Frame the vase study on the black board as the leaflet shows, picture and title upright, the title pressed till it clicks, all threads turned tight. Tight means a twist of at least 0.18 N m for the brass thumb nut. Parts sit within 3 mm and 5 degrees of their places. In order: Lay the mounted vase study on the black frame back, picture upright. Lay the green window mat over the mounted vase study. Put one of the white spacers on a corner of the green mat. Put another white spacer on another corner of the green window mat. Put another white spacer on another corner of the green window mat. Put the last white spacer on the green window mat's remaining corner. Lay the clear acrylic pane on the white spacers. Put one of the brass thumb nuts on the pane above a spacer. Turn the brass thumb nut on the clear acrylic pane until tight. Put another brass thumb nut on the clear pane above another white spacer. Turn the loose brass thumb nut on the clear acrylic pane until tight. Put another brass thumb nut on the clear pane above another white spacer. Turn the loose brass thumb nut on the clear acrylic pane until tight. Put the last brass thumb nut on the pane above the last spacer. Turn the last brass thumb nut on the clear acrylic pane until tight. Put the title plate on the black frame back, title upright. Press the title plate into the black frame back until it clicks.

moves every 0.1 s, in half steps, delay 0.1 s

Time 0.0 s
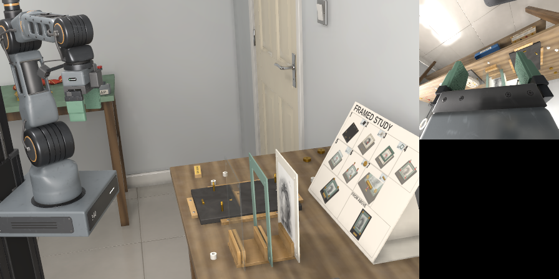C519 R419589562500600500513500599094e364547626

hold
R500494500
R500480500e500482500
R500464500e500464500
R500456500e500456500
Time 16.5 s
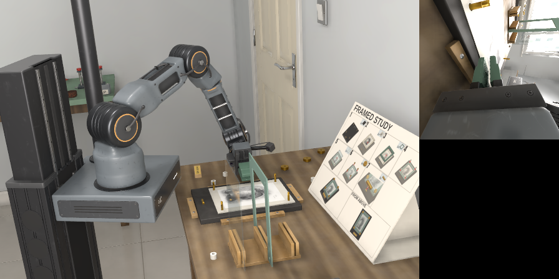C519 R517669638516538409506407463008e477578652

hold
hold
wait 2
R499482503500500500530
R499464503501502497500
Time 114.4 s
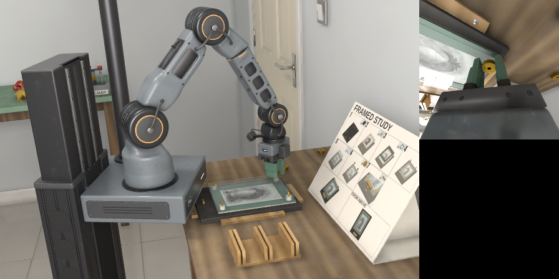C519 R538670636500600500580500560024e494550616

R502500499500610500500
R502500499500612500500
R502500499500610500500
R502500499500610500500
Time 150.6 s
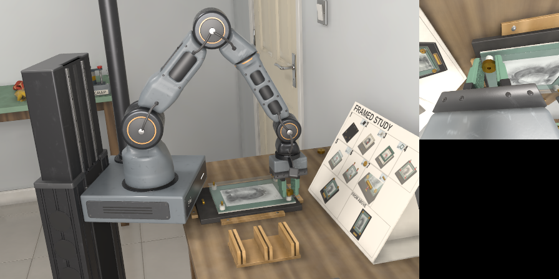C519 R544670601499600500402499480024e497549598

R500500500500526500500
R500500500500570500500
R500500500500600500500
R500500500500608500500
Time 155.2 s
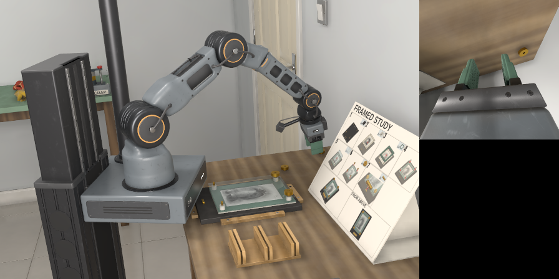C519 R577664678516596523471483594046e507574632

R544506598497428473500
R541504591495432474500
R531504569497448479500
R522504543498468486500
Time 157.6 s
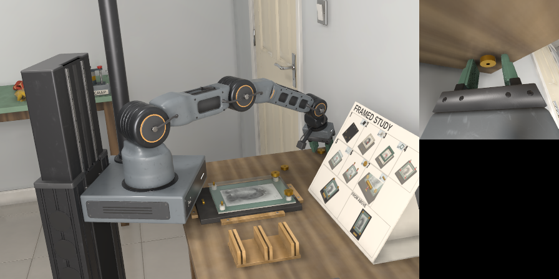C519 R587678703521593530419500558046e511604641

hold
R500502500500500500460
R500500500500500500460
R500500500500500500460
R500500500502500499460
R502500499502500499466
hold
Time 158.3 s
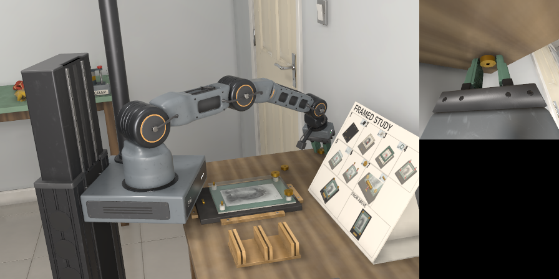C519 R587678703521593531418500558024e511603641

hold
hold
hold
R500482500
R497460497
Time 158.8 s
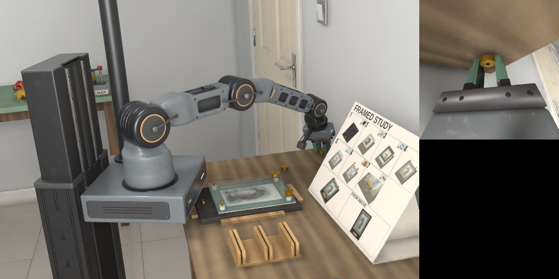C519 R587677703521593531419500558024e511602641

R488438488496492502500
R477430473494480501500
R455448448489462500500
R433472425485446500500
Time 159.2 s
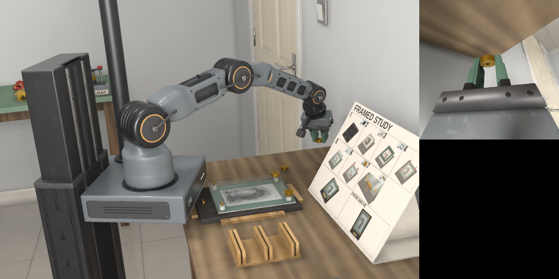C519 R581664697517594530410502544024e509584638

R420490411483434501500
R414498403484428503500
R411502400485426505500
R412500402487426506500
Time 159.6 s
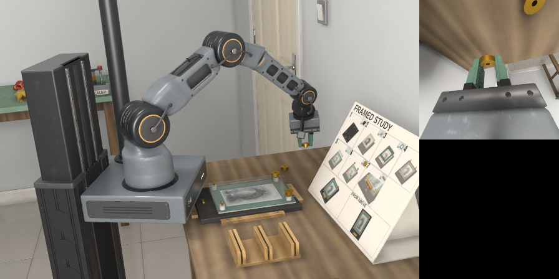C519 R563663676502597524400504493024e503565629

R412500402493424508500
R411502400495424509500
R412502402498424510500
R412500402500424511500
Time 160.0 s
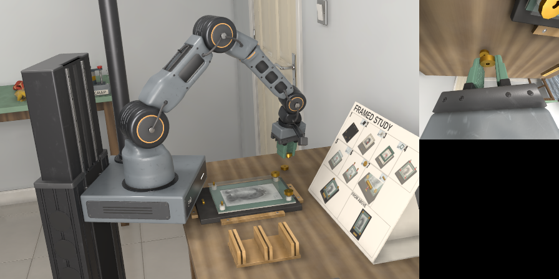C519 R544663655485597516420498440024e498554620

R411500400503424512500
R413500399506426513500
R417500404508428514500
R424500414508434514500
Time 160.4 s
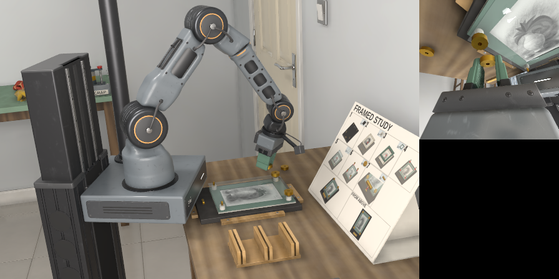C519 R523663630468594508470497405024e493547612

R442500434508450512500
R462500456506468508500
R481500478502484504500
hold
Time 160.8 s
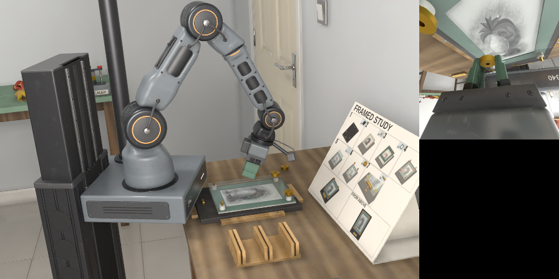C519 R516662622462593503490500400024e491545608

hold
hold
hold
hold
B496500500
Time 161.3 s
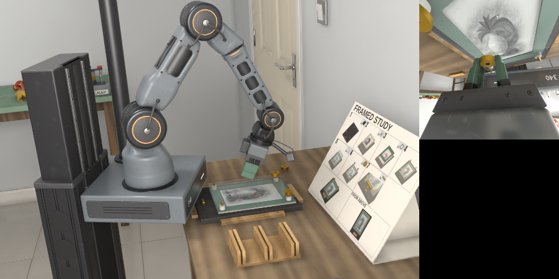C519 R516663622462593503490499400024e491545608

B484500500
B468500500
B456500500
B451500500
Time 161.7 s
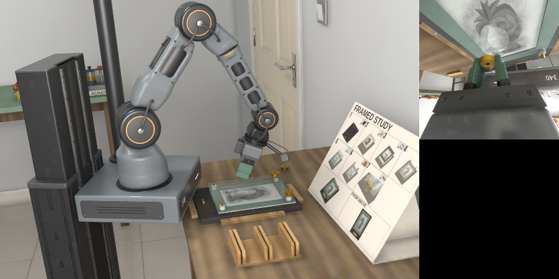C519 R504663625462593503490499401024e478545610

B453500500
B461500500
B475500500
hold
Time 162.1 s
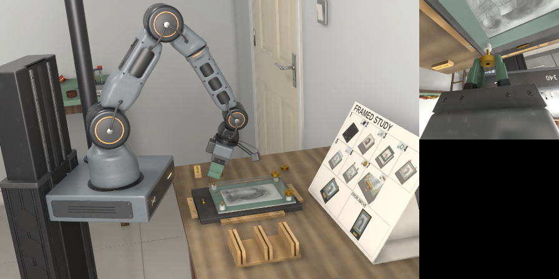C519 R487662628463593503490499400024e462545613

R504502498501500502500
hold
hold
hold
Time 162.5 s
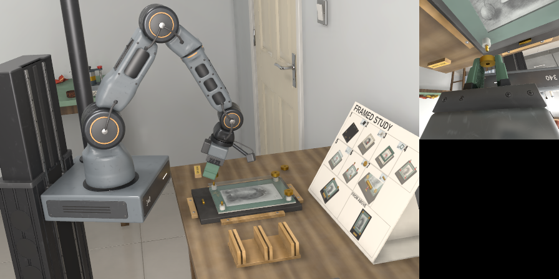C519 R487663628462592504490500400024e462545613

hold
hold
hold
hold
R498508501
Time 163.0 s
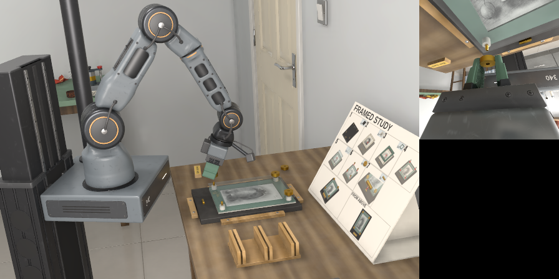C519 R487663628462592504490500400024e462545613

R496518500
R497518499
R500514500
R500514500
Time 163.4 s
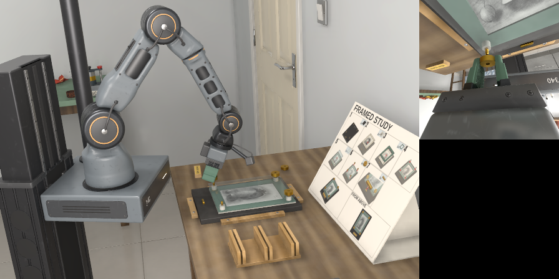C519 R486666628462592504490500400024e464547614

R500516500
R500512500
hold
hold
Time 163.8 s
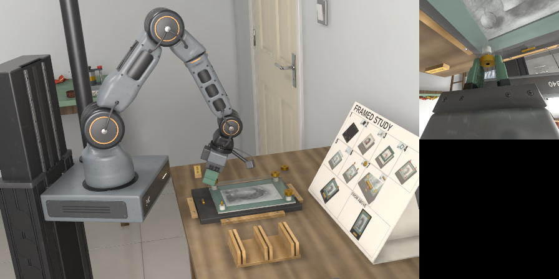C519 R487668628462592504490500401024e466548614

R500502500500500500512
R502502499500498496500
R508502499501484478500
R513502499501470458500
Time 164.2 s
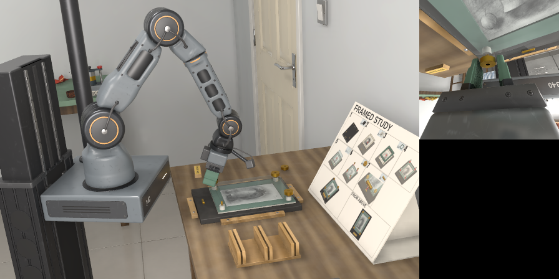C519 R488669628469595502495501400036e464547615

R514502498502466451500
R515502500501468453500
R509502500500480471500
R503500501
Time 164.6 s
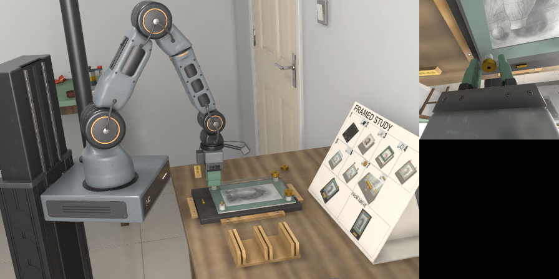C519 R490669627499600500517500401036e457542615

hold
hold
R500500500500500500464
hold
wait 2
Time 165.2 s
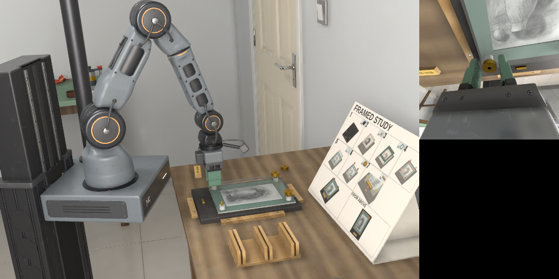C519 R490669627500600500517500402036e457542615

hold
hold
R500500500500508500500
R500500500500548500500
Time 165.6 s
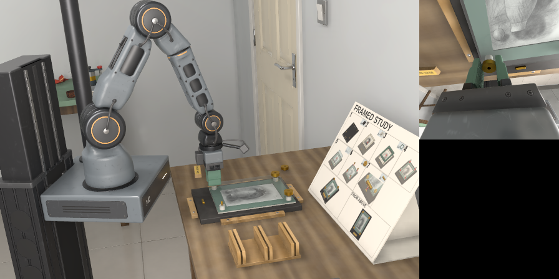C519 R490669627500600500517500401026e457542615

R500500500500590500500
R500500500500608500500
R500500500500610500500
R500500500500612500500
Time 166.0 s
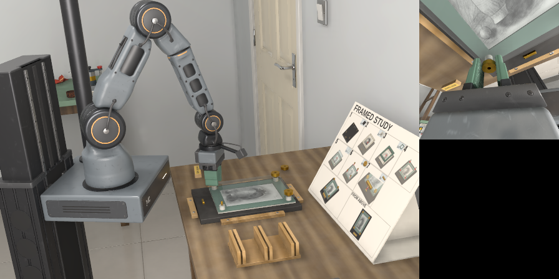C519 R490669627500600500452500412026e457542615

R500500500500612500500
R500500500500610500500
R500500500500610500500
R500500500500610500500
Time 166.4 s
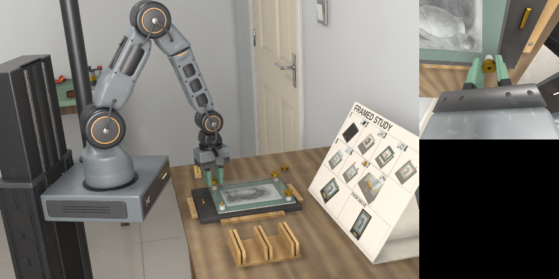C519 R490669627500600500403499477026e457542615

R500500500500612500500
R501500502500612500500
R501500502500612500500
R501500502500612500500
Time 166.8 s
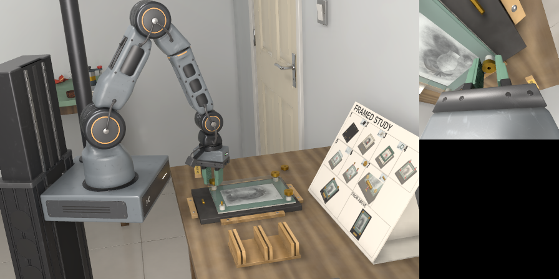C519 R490669627499600500419500558026e457542615

R501500502500612500500
R500500500500612500500
R500500500500610500500
R502500499500610500500
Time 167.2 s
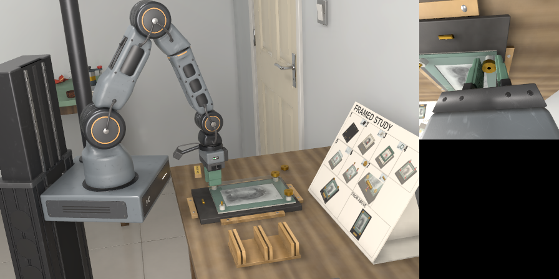C519 R490669627499600500491500600026e457542615

R502500499500612500500
R502500499500612500500
R502500499500612500500
R502500499500610500500
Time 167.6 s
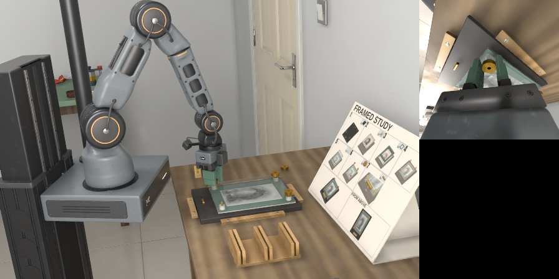C519 R490669627500600500576500565026e457542615

R500500500500610500500
R500500500500612500500
R500500500500612500500
R500500500500610500500
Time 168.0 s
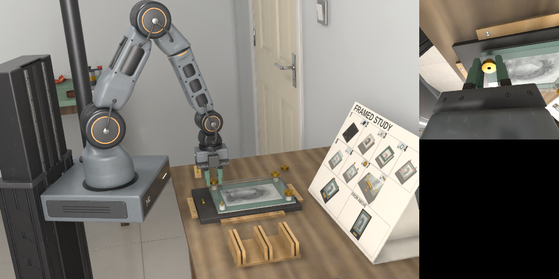C519 R490669627500600500600500496026e457542615

R500500500500610500500
R500500500500612500500
R500500500500604500500
R500500500500564500500
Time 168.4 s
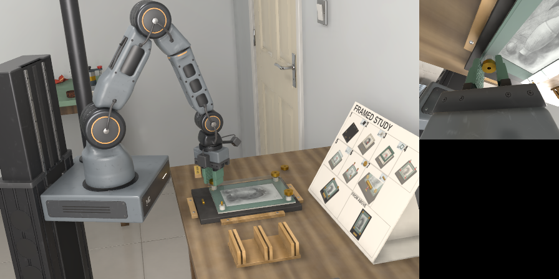C519 R490669627500600500564500423026e457542615

R500500500500522500500
hold
hold
R500500500500500500510
R500500500500500500506
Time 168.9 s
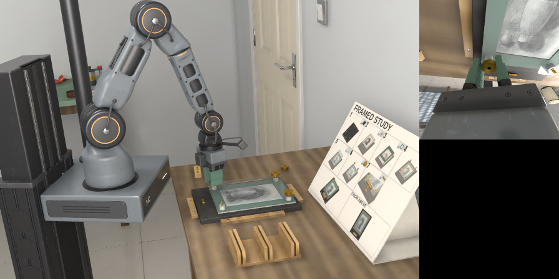C519 R490669627500600500548500412026e457542615

hold
hold
R500500500500492500500
R499500498500450500500
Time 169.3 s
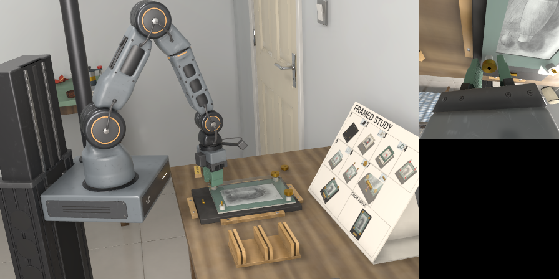C519 R490669627500600500550500414032e457542615

R499500498500408500500
R500500500500390500500
R500500500500386500500
R500500500500384500500
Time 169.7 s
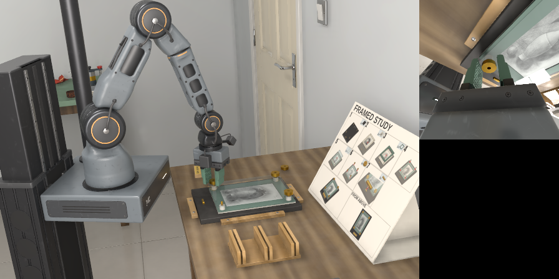C519 R490669627500600500596500474032e457542615

R500500500500384500500
R500500500500386500500
R500500500500386500500
R500500500500384500500
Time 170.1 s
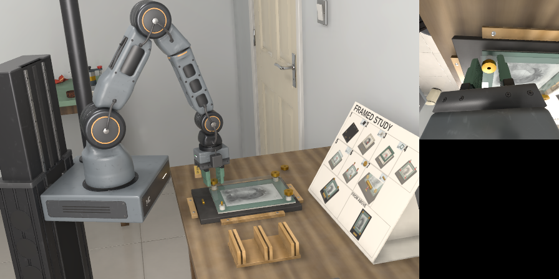C519 R490669627500600500575500566032e457542615

R500500500500386500500
R500500500500386500500
R500500500500386500500
R500500500500384500500
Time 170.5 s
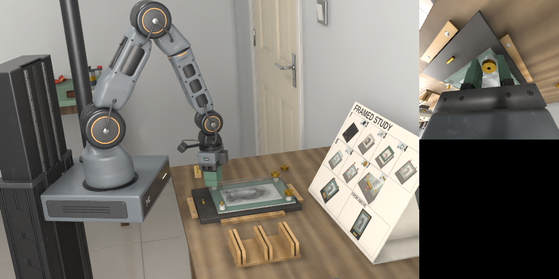C519 R490669627500600500508500600032e457542615

R500498500500384500500
R500498500500386500500
R500500500500386500500
R500500500500384500500
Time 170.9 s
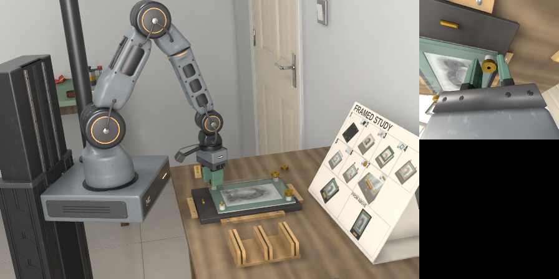C519 R490669627499600500428499570032e457542615

R500500500499386498500
R502500499499384498500
R500500500500386500500
R500500500500386500500
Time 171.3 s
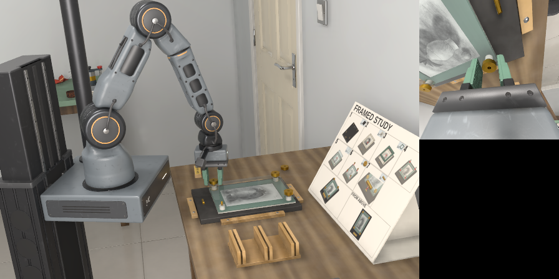C519 R490669627500600500402500478032e457542615

R499500498500386500500
R499500498500386500500
R500500500500386500500
R500500500500386500500
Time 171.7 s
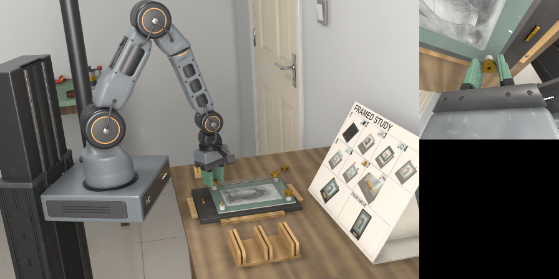C519 R490669627500600500454500411032e457542615

R500500500500394500500
R500500500500434500500
R500500500500476500500
hold
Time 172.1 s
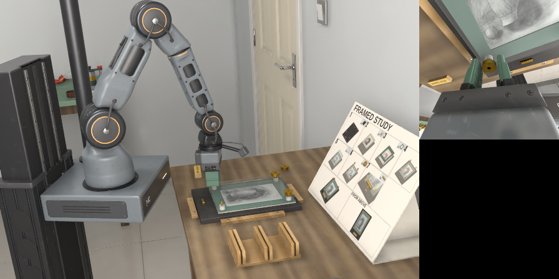C519 R490669627499600500494500400032e457542615

hold
R500500500500502500468
hold
hold
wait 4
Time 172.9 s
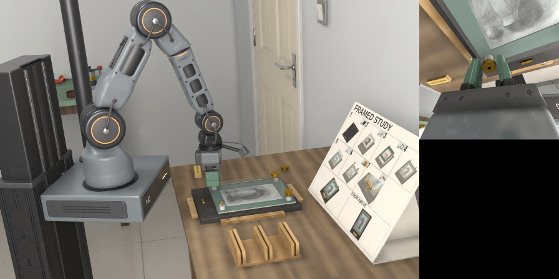C519 R490669627499600500493500400032e457542615

hold
hold
hold
R500500500500508500500
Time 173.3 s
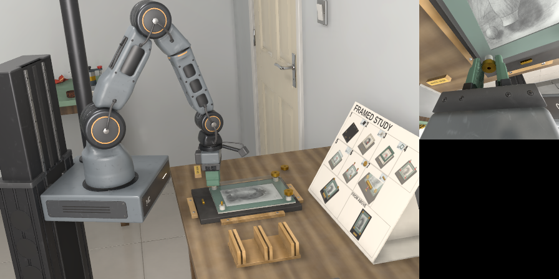C519 R490669627499600500493500400026e457542615

R500500500500548500500
R500500500500592500500
R500500500500612500500
R500500500500616500500
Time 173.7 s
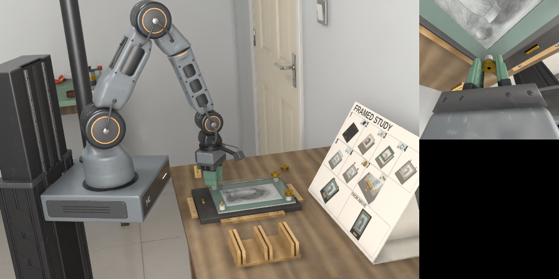C519 R490669627499600500439500421026e457542615

R500500500500614500500
R500500500500614500500
R500500500500616500500
R500500500500616500500
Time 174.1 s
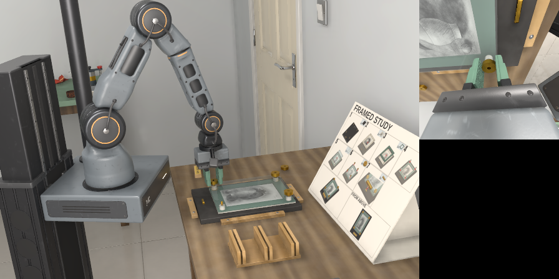C519 R490669627500600500400500496026e457542615

R500500500500614500500
R500500500500616500500
R500500500500616500500
R500500500500616500500
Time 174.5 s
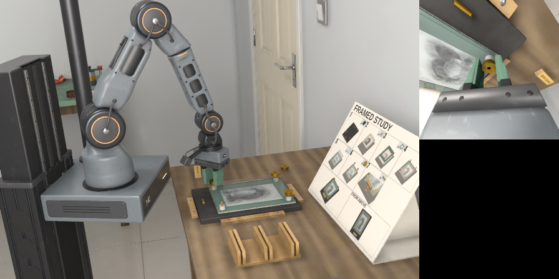C519 R490669627500600500433500575026e457542615

R500500500500616500500
R500500500500616500500
R500500500500616500500
R500500500500614500500
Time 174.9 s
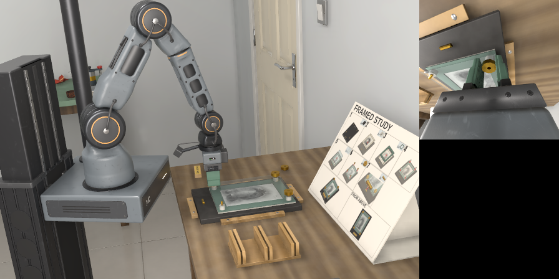C519 R490669627500600500515500599026e457542615

R500500500500616500500
R500500500500616500500
R500500500500614500500
R500500500500614500500
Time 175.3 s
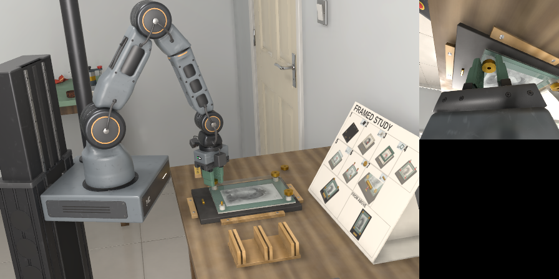C519 R490670627500600500586500551026e457542615

R500500500500616500500
R500500500500616500500
R500500500500616500500
R500500500500614500500
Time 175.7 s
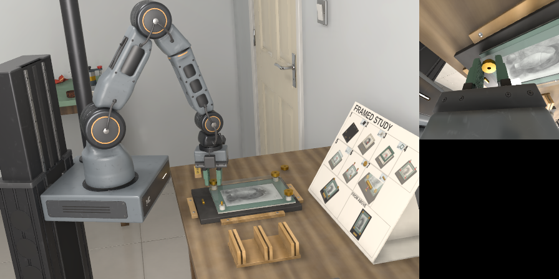C519 R490670627500600500594500466026e457542615

R500500500500614500500
R500500500500608500500
R500500500500566500500
R500500500500522500500
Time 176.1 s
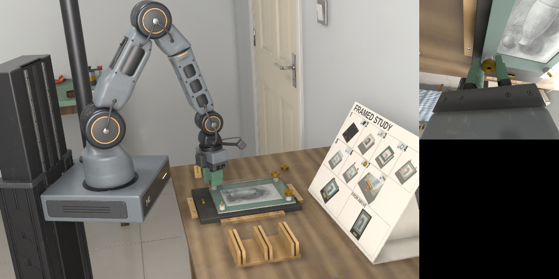C519 R490670627499600500549500413026e457542615

hold
hold
R500500500500500500510
R500500500500500500506
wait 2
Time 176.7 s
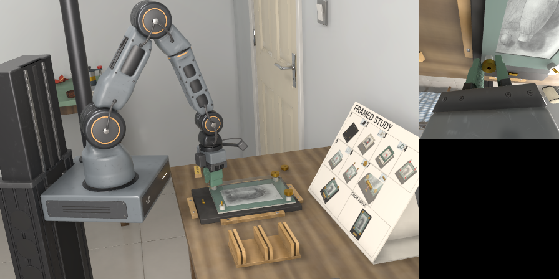C519 R490670627499600500547500412031e457542615

hold
hold
R500500500500474500500
R500500500500428500500
R500498500500396500500
